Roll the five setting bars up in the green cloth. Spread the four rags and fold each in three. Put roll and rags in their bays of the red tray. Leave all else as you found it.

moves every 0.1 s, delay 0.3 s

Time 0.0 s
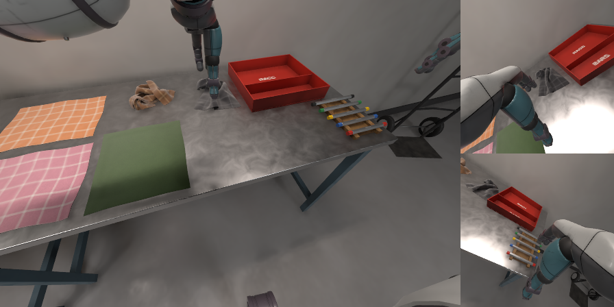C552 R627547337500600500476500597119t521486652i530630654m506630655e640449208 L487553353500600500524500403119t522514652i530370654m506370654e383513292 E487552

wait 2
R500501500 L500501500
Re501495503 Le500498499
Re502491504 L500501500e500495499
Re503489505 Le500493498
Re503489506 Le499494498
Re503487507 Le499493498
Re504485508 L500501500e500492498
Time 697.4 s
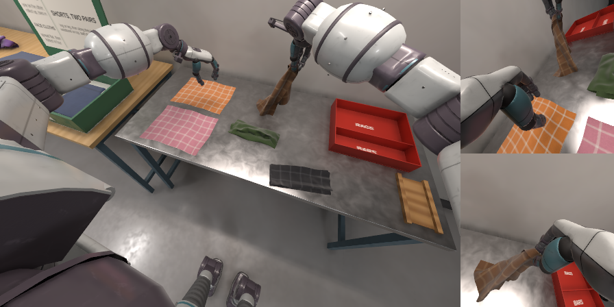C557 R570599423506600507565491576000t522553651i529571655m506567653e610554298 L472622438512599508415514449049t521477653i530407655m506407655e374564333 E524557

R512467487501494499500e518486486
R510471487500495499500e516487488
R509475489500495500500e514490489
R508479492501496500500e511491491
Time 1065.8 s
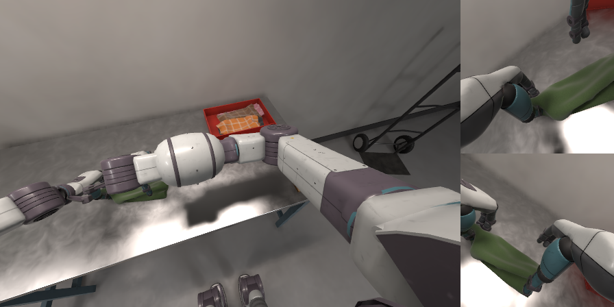C554 R419646323498600501469499595112t521492653i530623655m506624655e539604332 L374661314502600500520500402006t521455653i530428654m506428654e334553196 E486554

R496500497500500501500 L501494500500503499500t501494498i500505499
R496501497 L501494500500503499500t501493498i500505499m500502500
R495501497499500501500 L501494500500504499500t501492497i500506498m500503499
R495501497499500501500 L501494501500504499500t501492497i500506498
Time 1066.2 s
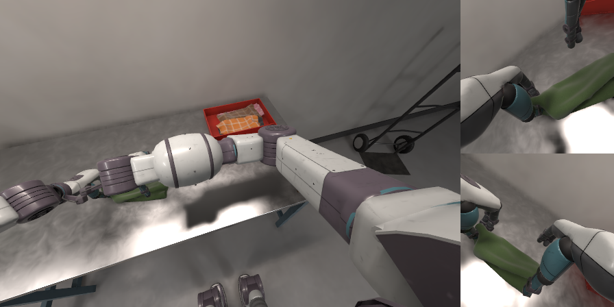C554 R418645323498600501469499595114t521490653i530625655m506625655e538605331 L375659314503600500515500401004t521453653i529430654m506428654e334552194 E486554

R494501497 L501494501500503499500t501490497i500507498m500503499
R494501497500500501500 L501494500500503499500i500507498
R494500497500500502500 L500494500500503499500t502489497i499508497m501503499
R494500497 L500495500500503499500t502487496i499509497m501504499
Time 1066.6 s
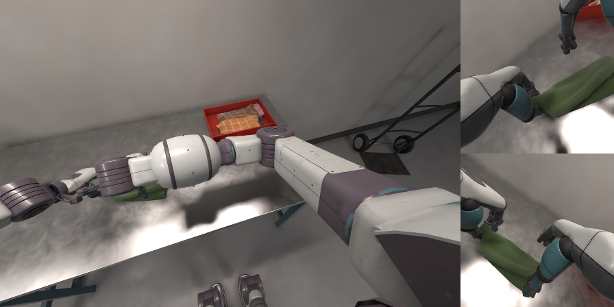C554 R416646321497600500469499595114t521491653i530625655m506625655e536605331 L375656314504600500510500400002t521452652i530431654m506429654e334551193 E486554

R494501497 L501496500500503500500t502486495i499510496
R495501497499500501500e496499500 L501496500500502500500t502485495m500504498
R496501497 L501496500500502499500t502484495i500511496m500505498
R496500498500500501500 L501496500500502499500t502483494i500512496
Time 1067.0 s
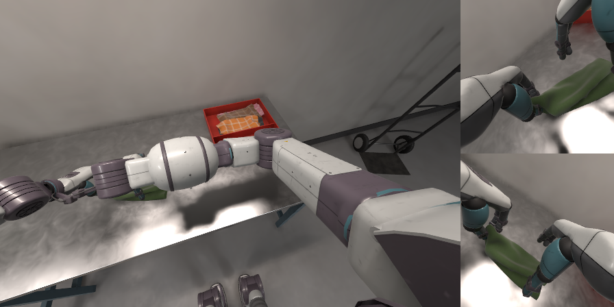C554 R413646320495600500469499595114t521491653i530625655m506625655e535606330 L375654314505600500506500400002t521452652i530431654m506430654e334550192 E486554

R496501498500500501500 L501497500t502482494
L501497500500501500500t502481493i499514495m500506498
R498500499 L500498500500502500500t502480492i499515494
Lt502479492m500506497
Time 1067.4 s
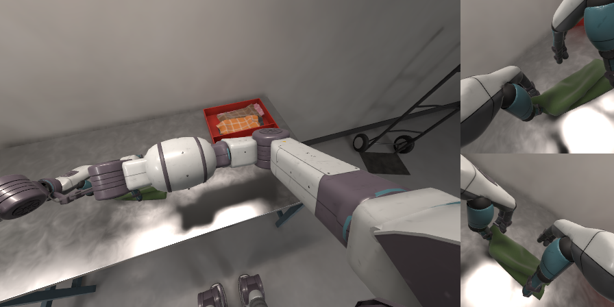C554 R411646319494600499470499595114t521491653i530625655m506625655e533606329 L376653314505600500503500400001t522452653i530430655m506430654e334549191 E486554

Lt503478492i499516494m501507497
Lt503477491i499517494
L500499500t503476490i499517493
Lt503475490i500518493m500508497
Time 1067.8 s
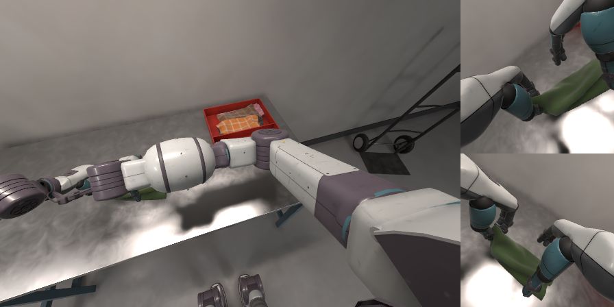C554 R411646319493600499470499595114t521491653i530625655m506625655e532606329 L376652314505600500501500400001t522452653i530431655m506431654e334549191 E486554

Lt503473489i500519492m500508496
hold
R501500499 Lt503471488i498520492m501508496
Li498520491
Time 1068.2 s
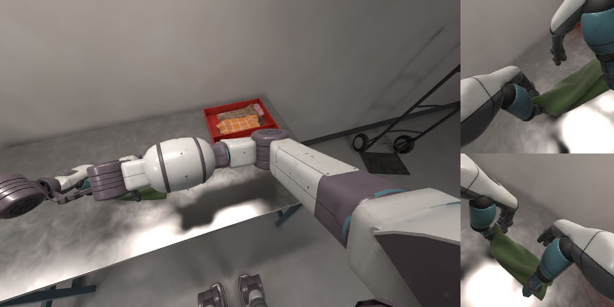C554 R411646319493600499470499595114t521491653i530625655m506625655e532606329 L376652314505600500501500400000t522452653i530431655m506432654e334549191 E486554

Lt503470487i499521491m501509496
Lt504469486i501522490
Lt504468486
Lm500509495
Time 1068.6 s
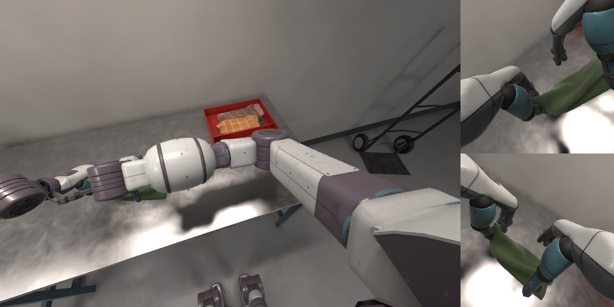C554 R411646318493600499470499595114t521491653i530625655m506625655e533606329 L376652314505600500501500400000t521452653i528431655m506432654e334549191 E486554

Li492517492
Li491515493m500510495
hold
Li497519491
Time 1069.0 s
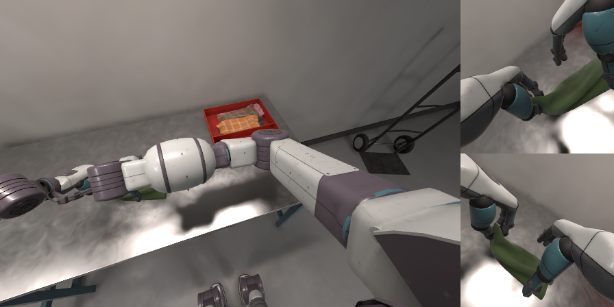C554 R411646318493600499470499595114t521491653i530625655m506625655e533606329 L376652314505600500501500400000t521450652i538437653m506432654e334549191 E486554

hold
hold
hold
hold
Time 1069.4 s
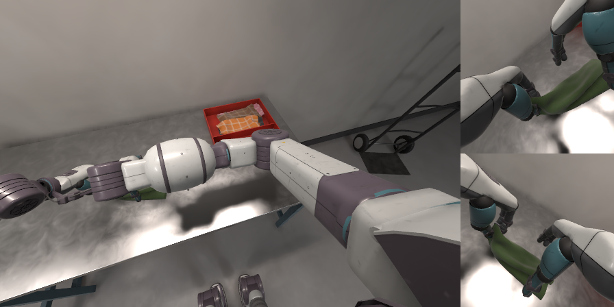C554 R411646318493600499470499595114t521491653i530625655m506625655e533606329 L376652314505600500501500400000t516450652i529434654m505430655e334549191 E486554

hold
hold
hold
hold
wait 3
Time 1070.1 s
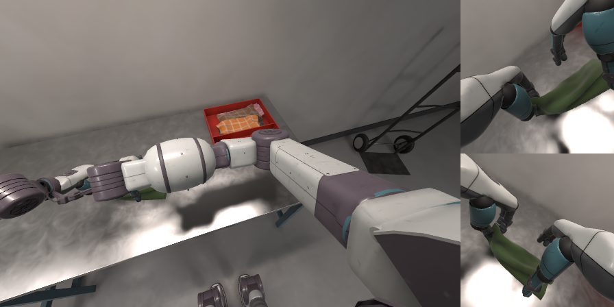C554 R411646318493600499470499595114t521491653i530625655m506625655e533606329 L376652314505600500501500400000t515450652i528434654m505430655e334549191 E486554

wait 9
L500499500
L501498500
L501497500
L501496500
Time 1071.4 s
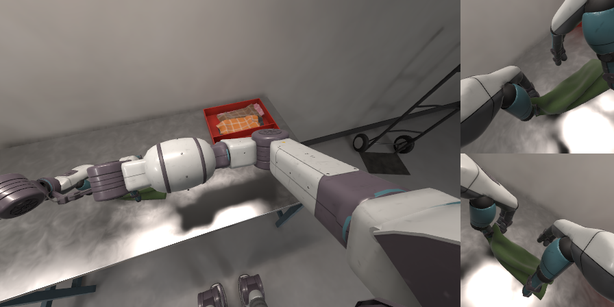C554 R411646318493600499470499595114t521491653i530625655m506625655e533606329 L376652314505600500501500400000t515450652i528434654m505430655e334549191 E486554

L501495500
L501495500
L501495500
L501495499
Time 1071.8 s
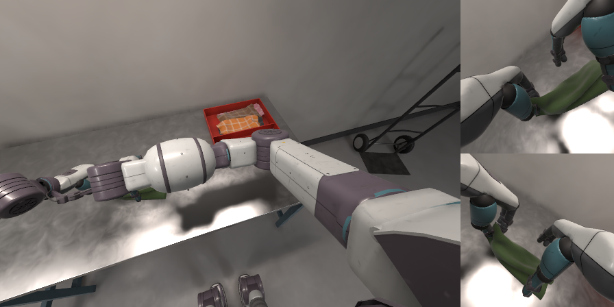C554 R411646318493600499470499595114t521491653i530625655m506625655e533606329 L376651314505600500501500400000t515450652i528434654m505430655e334549191 E486554

L501495499
L501495500
L501496500
L501496500
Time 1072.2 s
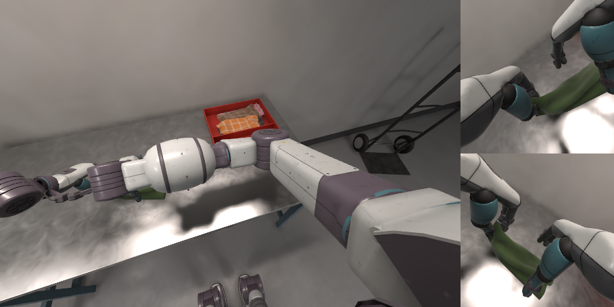C554 R411646318493600499470499595114t521491653i530625655m506625655e533606329 L377649314505600500501500400000t515450652i528434654m505430655e334548190 E486554

hold
L500497500
hold
hold
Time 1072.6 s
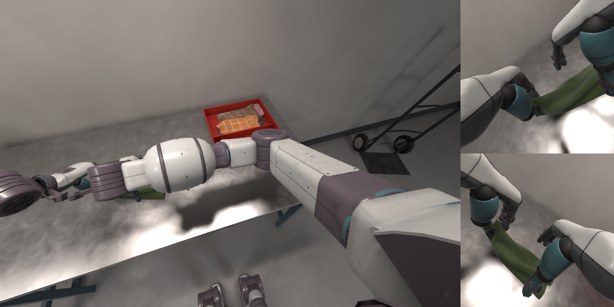C554 R411646318493600499470499595114t521491653i530625655m506625655e533606329 L377648314505600500501500400000t515450652i528434654m505430655e334548190 E486554

hold
hold
hold
hold
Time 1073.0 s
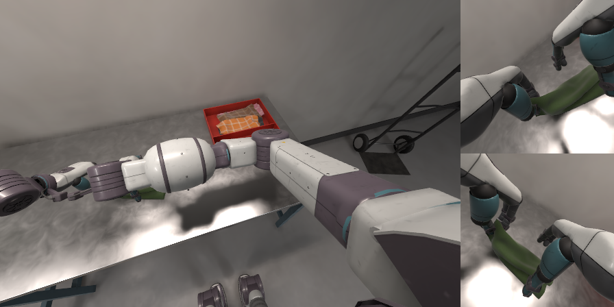C554 R411646318493600499470499595114t521491653i530625655m506625655e533606329 L377647314505600500501500400000t515450652i528434654m505430655e334548190 E486554

hold
hold
hold
hold
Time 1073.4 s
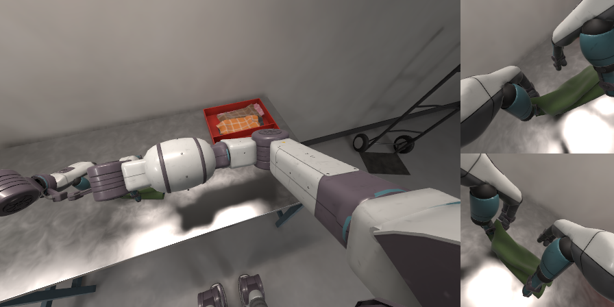C554 R411646318493600499470499595114t521491653i530625655m506625655e533606329 L377647314505600500501500400000t515450652i528434654m505430655e334548190 E486554

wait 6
Re500495503
Re498482511
R500499500e497471517
Re495466519 L500500500
Re494465518
Re493465517
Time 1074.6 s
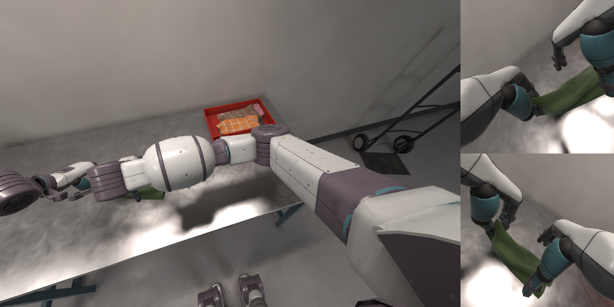C554 R411646318493600499470499595114t521491653i530625655m506625655e532604331 L377647314505600500501500400000t515450652i528434654m505430655e334548190 E486554

R499499499e493464515
Re492463514
Re491462512
Re490462511
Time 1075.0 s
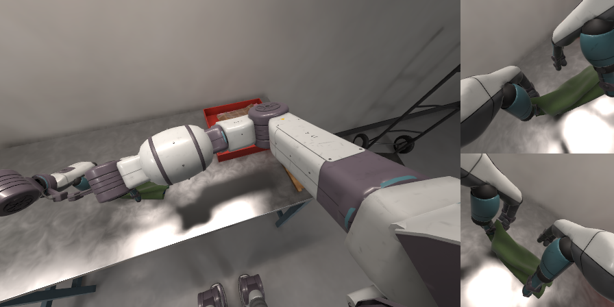C554 R411646318493600499470499595114t521491653i530625655m506625655e530589338 L377647314505600500501500400000t515450652i528434654m505430655e334548190 E486554

Re489462509
Re488461507
Re487461505
R500500500e489467504
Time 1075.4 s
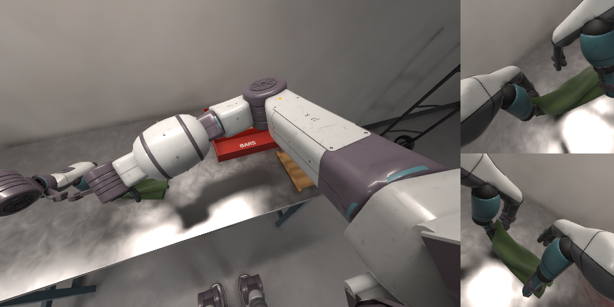C554 R411646318493600499470499595114t521491653i530625655m506625655e526574343 L377647314505600500501500400000t515450652i528434654m505430655e334548190 E486554

Re494482502
hold
hold
hold
